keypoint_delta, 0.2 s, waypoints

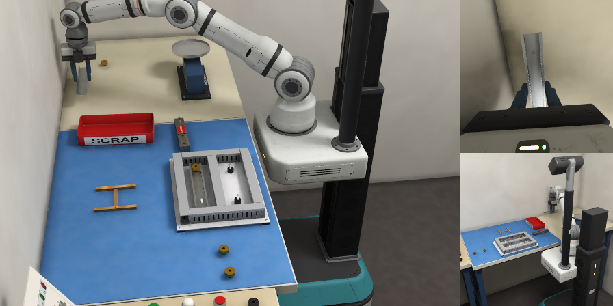R -495 1044 1945, 0 100 0, 99 0 15, 34. Base. Camera 1959, 0 57 82, 100 0 0

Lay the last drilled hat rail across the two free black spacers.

R533474464534499506468499496 B500500500
